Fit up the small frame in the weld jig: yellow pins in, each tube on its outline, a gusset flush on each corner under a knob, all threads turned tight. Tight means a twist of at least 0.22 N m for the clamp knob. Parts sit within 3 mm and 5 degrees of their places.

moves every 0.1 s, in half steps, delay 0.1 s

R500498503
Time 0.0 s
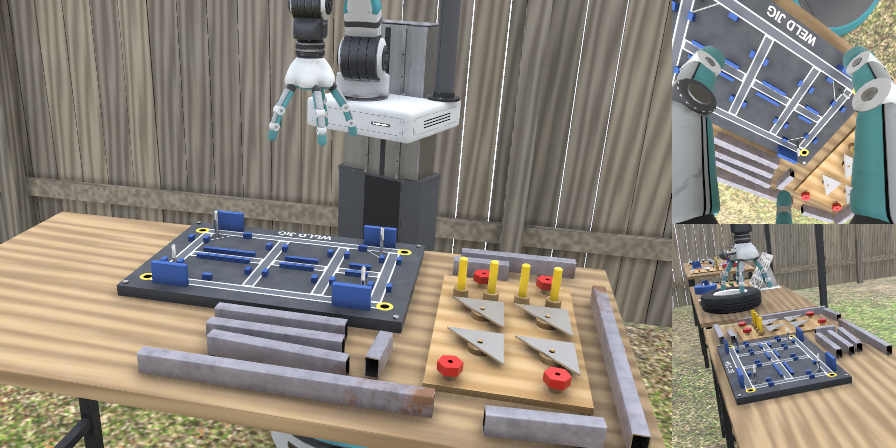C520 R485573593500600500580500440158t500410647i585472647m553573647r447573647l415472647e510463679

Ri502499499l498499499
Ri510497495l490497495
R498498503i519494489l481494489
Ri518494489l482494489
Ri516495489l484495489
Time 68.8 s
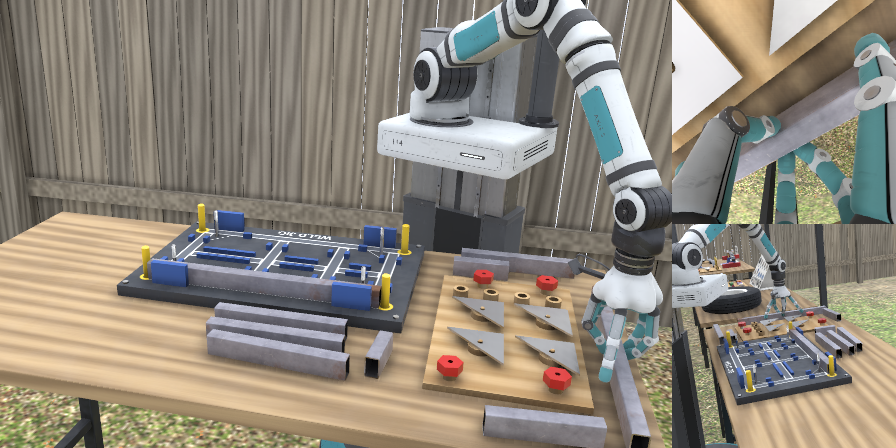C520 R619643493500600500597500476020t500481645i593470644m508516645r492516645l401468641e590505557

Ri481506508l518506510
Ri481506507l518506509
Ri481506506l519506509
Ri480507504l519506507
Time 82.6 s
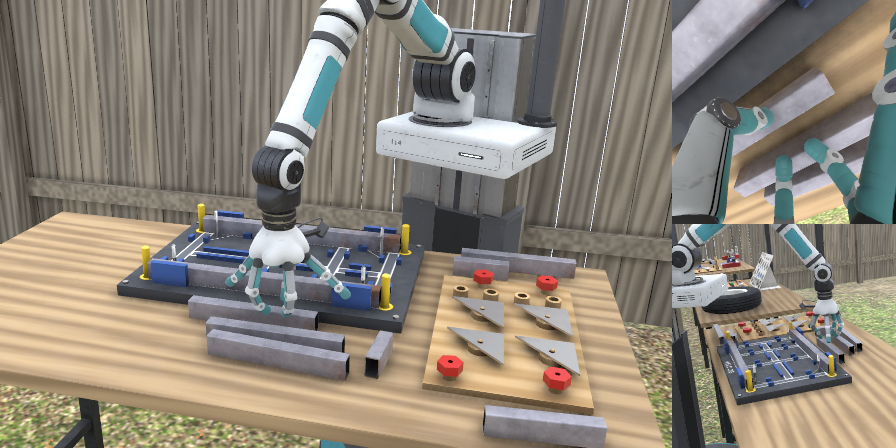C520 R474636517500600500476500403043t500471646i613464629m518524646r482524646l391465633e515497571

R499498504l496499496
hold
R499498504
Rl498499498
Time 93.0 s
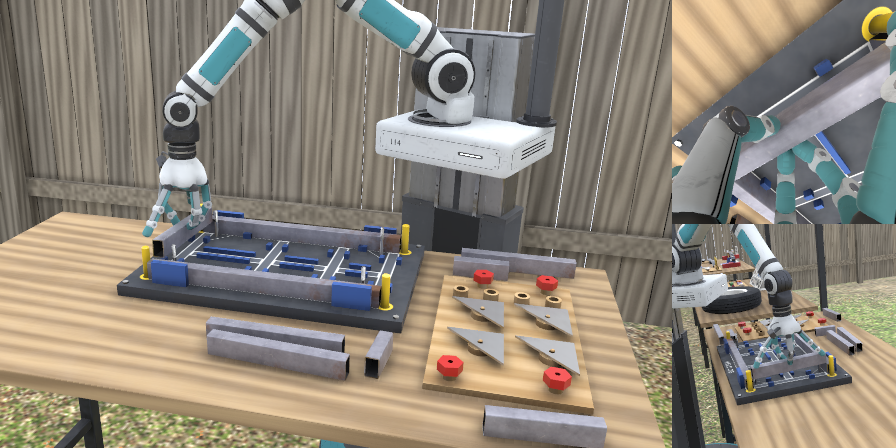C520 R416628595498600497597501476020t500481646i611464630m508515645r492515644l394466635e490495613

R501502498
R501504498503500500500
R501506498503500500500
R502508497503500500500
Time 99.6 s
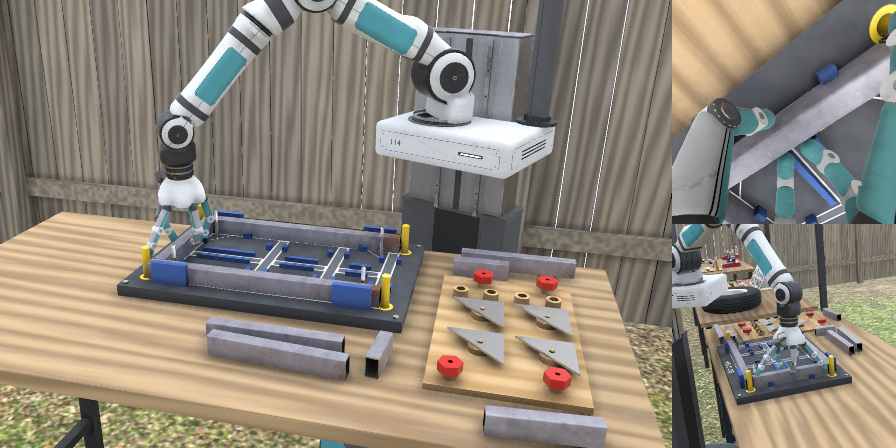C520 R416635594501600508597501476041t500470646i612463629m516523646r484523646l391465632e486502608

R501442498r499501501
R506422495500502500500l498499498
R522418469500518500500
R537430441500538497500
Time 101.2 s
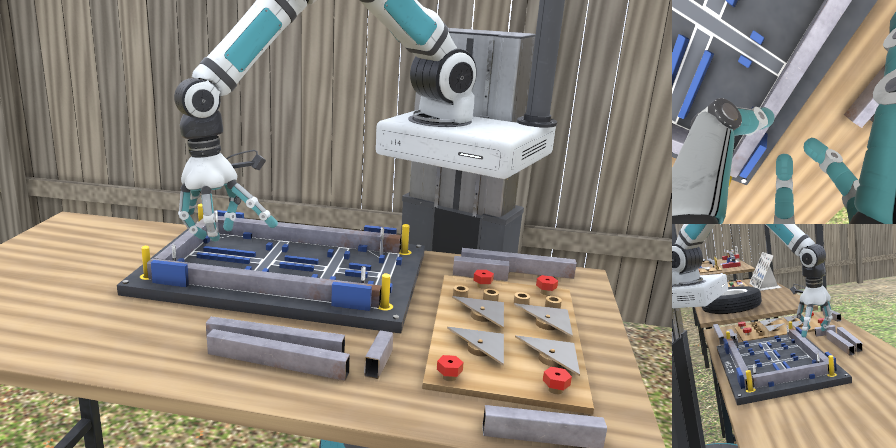C520 R443614547509599495429503430042t500471647i613463629m517523647r483524647l387463629e505488593

R535502444502590497500
R535504444502588497500
R535504444504586498500
R535504447504584498500
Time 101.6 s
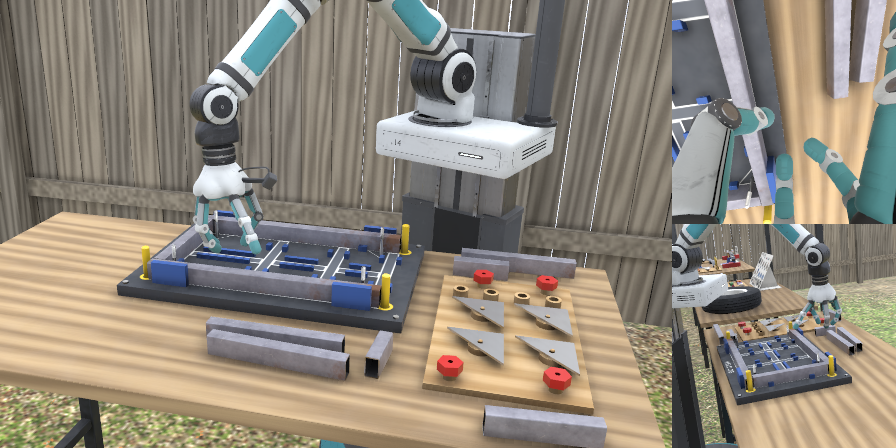C520 R451614533506599492401506490042t500471647i613463629m517523647r483524647l387463629e509488588

R533506447503584500500
R532508449504584498500
R533508447502584497500
R533508447504584498500
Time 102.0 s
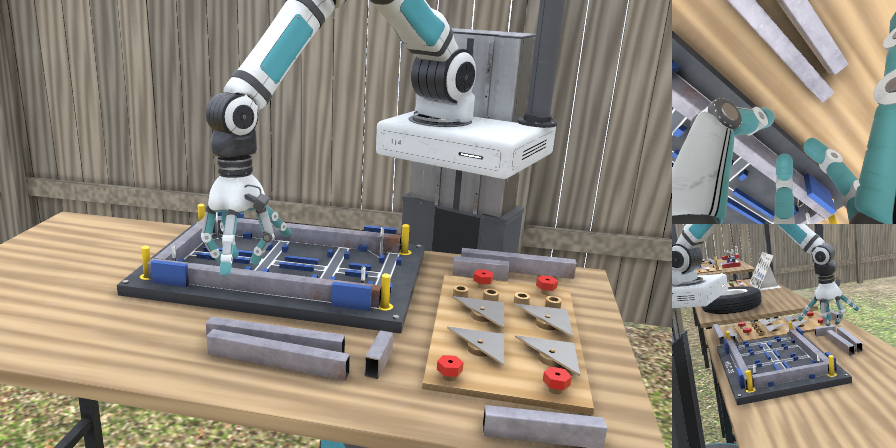C520 R458617521503600492415506552042t500471647i613463629m517523647r483524647l387463629e512489582

R533508447504584498500
R533512447504584498500
R532512449504584498500
R533516447504584498500
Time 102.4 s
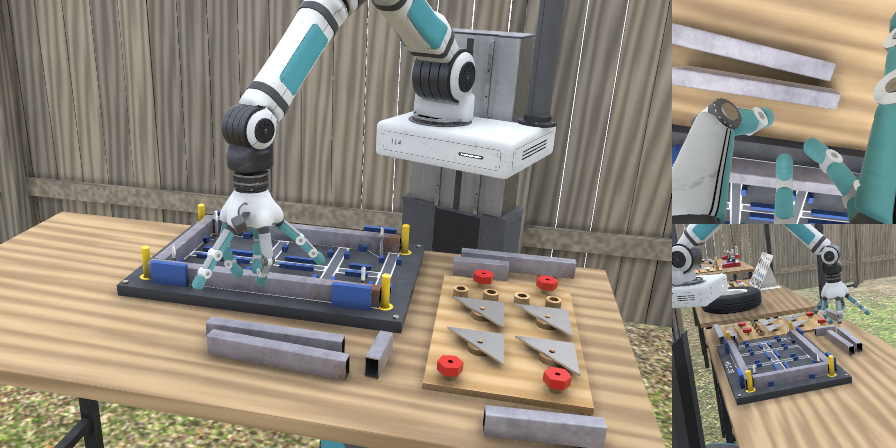C520 R465619509500600495463504593042t500471647i613463629m517523647r483524647l387463629e515493574

R532520444506584499500
R535528444507580497500
R536544439504566498500
R534554446501546498500
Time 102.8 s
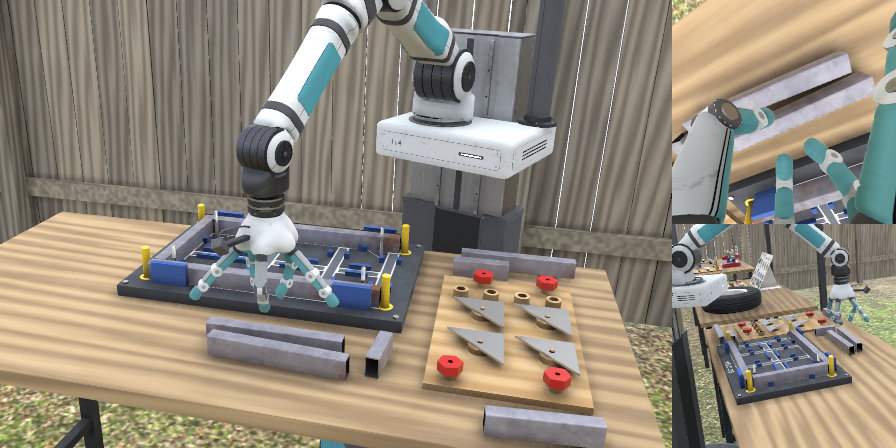C520 R472626496500600500520500598042t500471647i613463629m517523647r483524647l387463629e517503564

R519552470500524500500
R506536492
R500516503
R499502504
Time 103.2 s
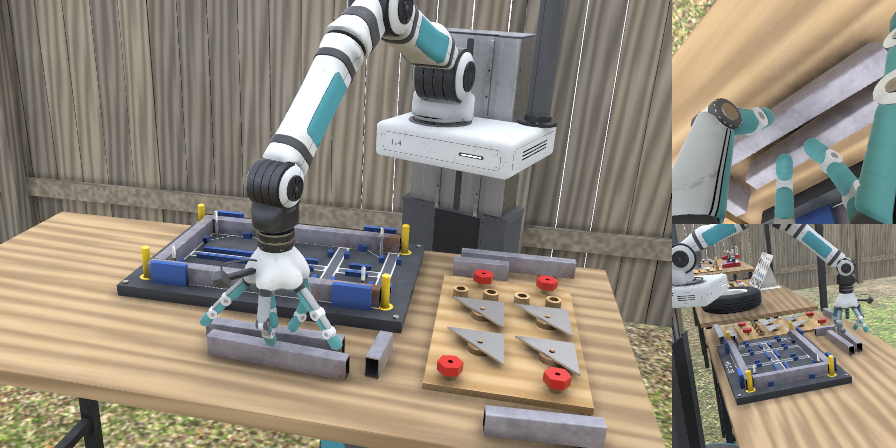C520 R475635491500600500530500595042t500471647i613463629m517523647r483524647l387463629e517510560

hold
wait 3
R498498503
hold
hold
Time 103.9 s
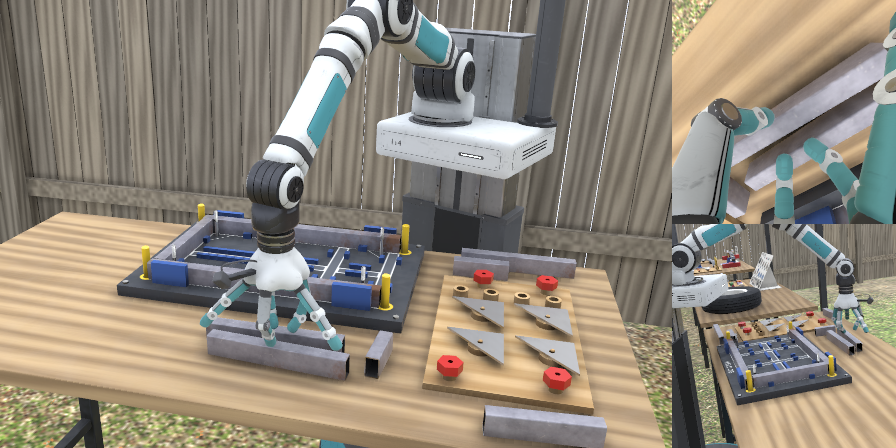C520 R475635492500600500530500595042t500471647i613463629m517523647r483524647l387463629e517510560

R499512504t500501500r500499500
R498524506500502500500t500505500m498497500r502496500
R499528504t500505500m497496500r503496500
R499526502t500505500m497496500r503496500
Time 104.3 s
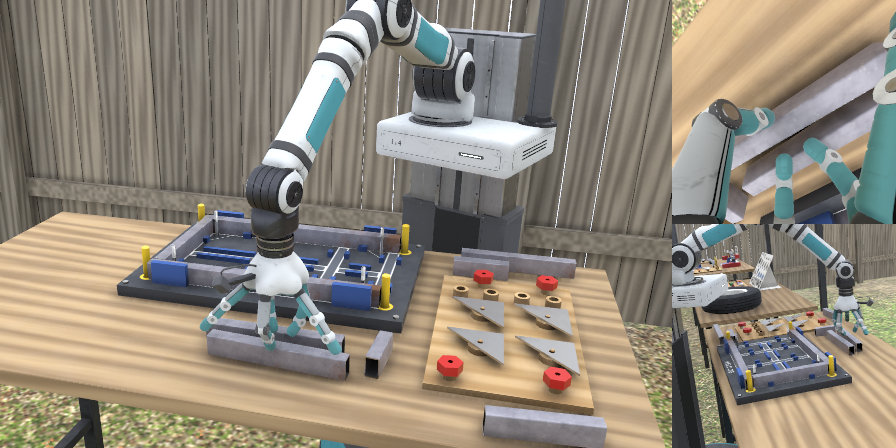C520 R475639492500600500531500595038t500474647i613463629m516522647r484522647l387463629e516512559

R499514502t500505500m497496500r503496500
Rt500505500m497496500r503496500
Rt500505500m497496500r503496500
Rt500500499m497496500r501499500
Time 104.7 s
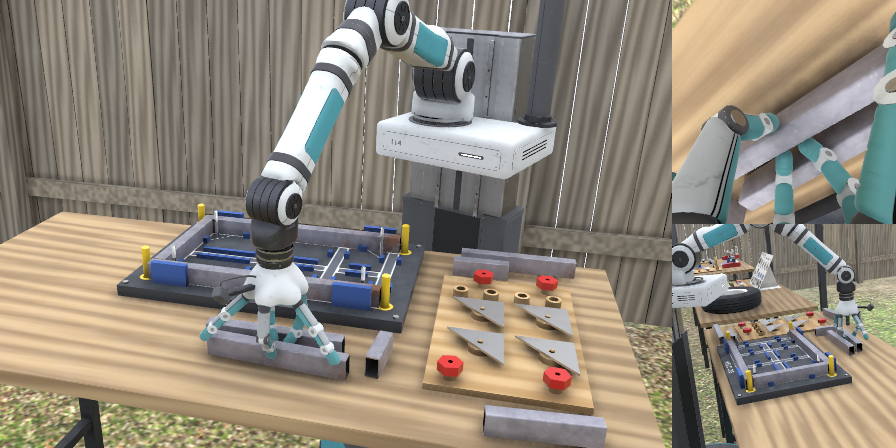C520 R474642492500600500531500595027t500479648i613463629m513517647r488517648l387463629e516514559

Rt500508496i499500501m497495497r504494497l501500501
Rt500521488i495501504m491486490r510485490l505502504
R500498503t500531479i494502505m485479483r515478483l506502505
R500498503t500533476i494502505m485477482r515476481l506502505
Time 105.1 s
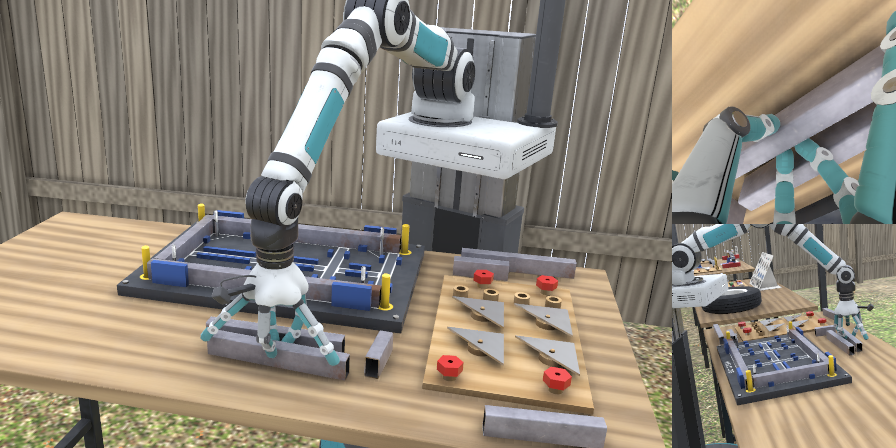C520 R474642492500600500531500595022t500481646i609464632m509516646r491516646l391465632e516514559

Rt500531477i503499497m487477483l497499497
Rm489477484r512476483
Rr511476483
Rm490477484
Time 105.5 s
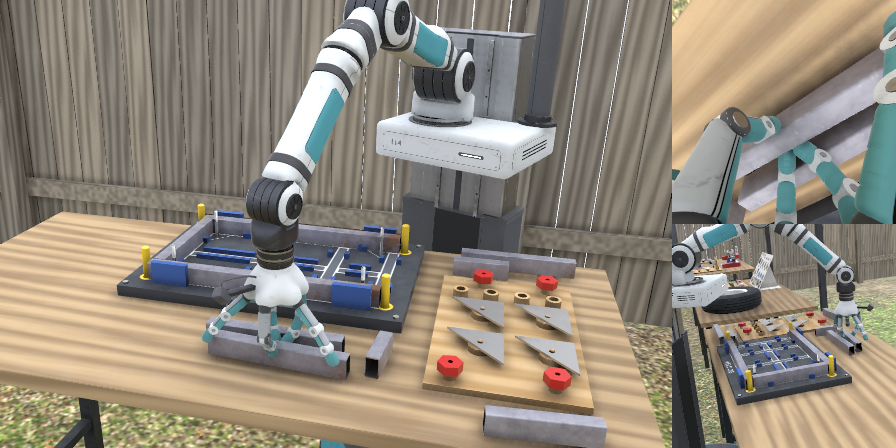C520 R475642492500600500531500595021t500482646i611464630m508516645r492516645l389464630e516514559

hold
Rr510476484
Rm491477485
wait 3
R500482503
R499468504
R499446509500498500500
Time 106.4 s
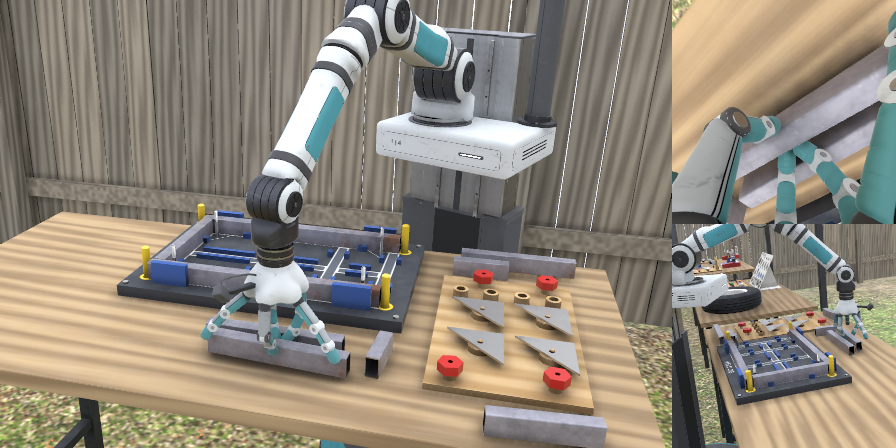C520 R475639492500600500531500595021t500481646i612464629m508516645r492516645l388464629e516512559

R497430518500494500500
R492426546500480500500
R489436578500464500500
R486450596500450500500
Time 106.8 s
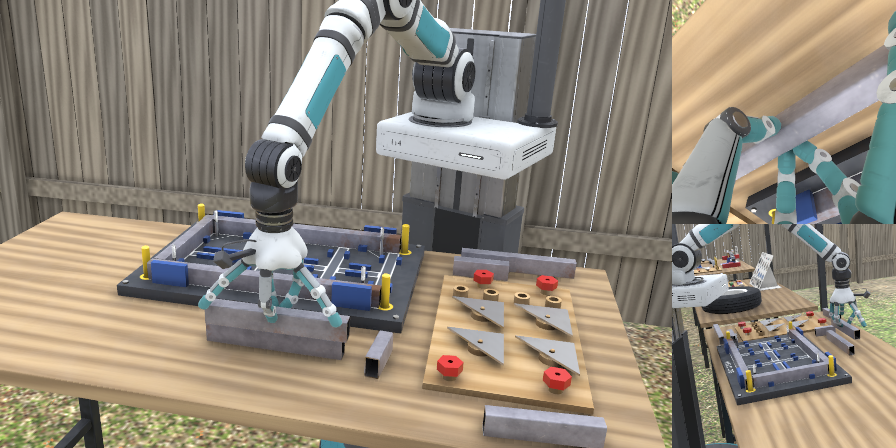C520 R473624504500600500511500599021t500481646i612463629m508516645r492516645l388464629e518498567

R484462602500442500500
R485474604501440498500
R485480607501438498500
R484484609500438500500
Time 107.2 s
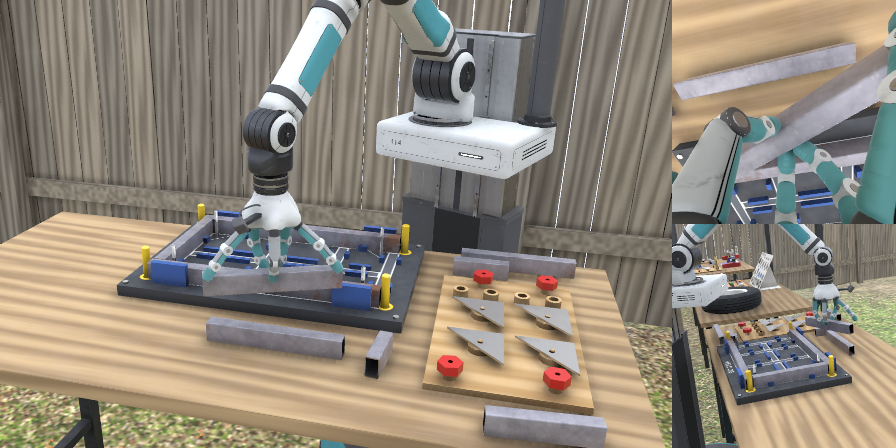C520 R470620524500600500471500596021t500481646i612463629m508516645r492516645l388464629e518486580

R484488609500438500500
R486492610501438498500
R484494609501438498500
R485496607500438500500
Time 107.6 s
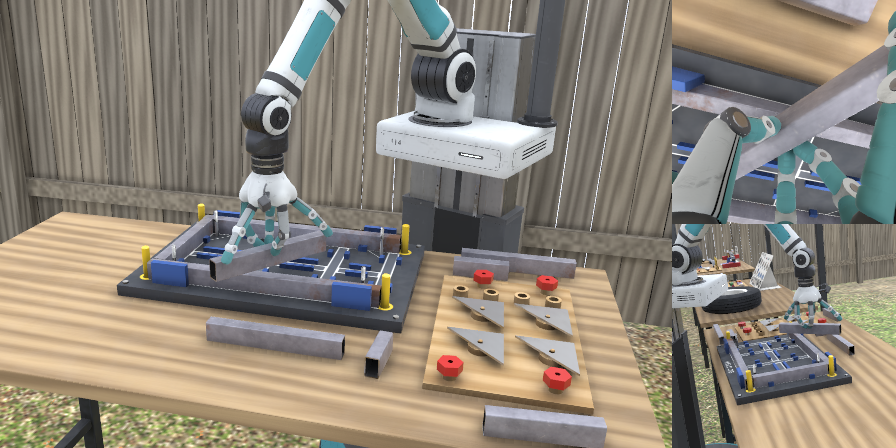C520 R466618551501600499426501568021t500481646i612463629m508516645r492516645l388464629e517479592

R485500607502438501500
R485502607502440501500
R486504606500446500500
R489508595500460500500
